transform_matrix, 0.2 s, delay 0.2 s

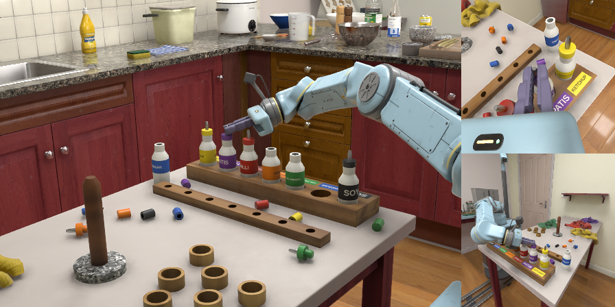R 775 -263 135, 62 72 -31, 76 -65 0, 6. Camera -103 737 506, 63 -71 -31, -76 -65 -3
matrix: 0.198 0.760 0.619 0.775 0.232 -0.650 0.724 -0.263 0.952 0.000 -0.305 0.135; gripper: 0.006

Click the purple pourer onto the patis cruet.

matrix: 0.199 0.760 0.619 0.775 0.232 -0.650 0.724 -0.263 0.952 0.000 -0.306 0.135; gripper: 0.019
